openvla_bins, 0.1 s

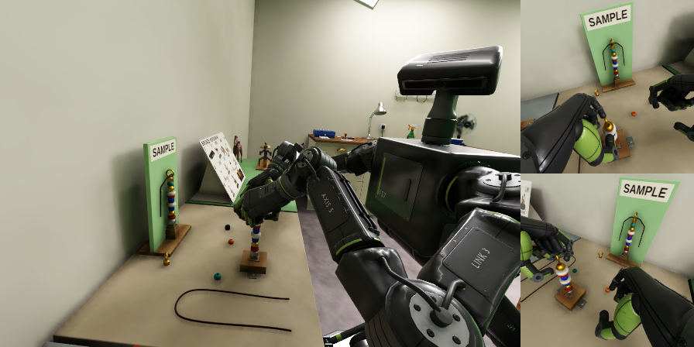R -1 110 731, 1 97 -26, -99 -3 -15, 25, tips 16 19 107, 16 75 108, 6 44 74, -10 40 66, -22 39 60. L -9 119 608, -8 76 65, 100 5 7, 19, tips 17 -23 106, 17 -71 107, 6 -43 73, -10 -41 62, -22 -40 56. Base. Camera 408, 6 -96 -26

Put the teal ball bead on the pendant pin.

128 128 128 128 128 128 66 128 128 128 128 128 128 128 128 128 128 128 128 128 128 128 127 130 119 128 126 127 49 128 128 128 128 128 128 128 128 128 128 128 129 129 128 129 128 128 128
